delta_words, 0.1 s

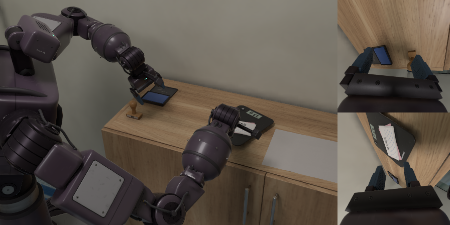R 170 831 1145, 18 67 72, -31 74 -60, 46. L -108 820 1355, 30 94 18, -79 35 -51, 94. Camera 940, -3 56 83, 100 5 0

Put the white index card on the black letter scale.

R left 17 up 34 near 34 open 40 L right 0
